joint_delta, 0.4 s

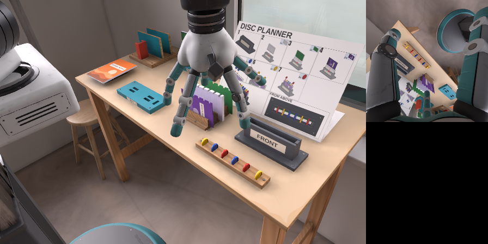R joints 44 12 123 0 45 -134, 364 -295 1096, 0 0 -100, 0 100 0, 158, tips 0 -90 147, 112 -37 130, 53 73 147, -53 73 147, -112 -37 130. Torso joints 802. Camera 70 -624 1395, 44 65 -61, 78 -62 -10

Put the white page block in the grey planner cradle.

R456498500500503622479t500514500i500500500m492489500r508489500l500500500
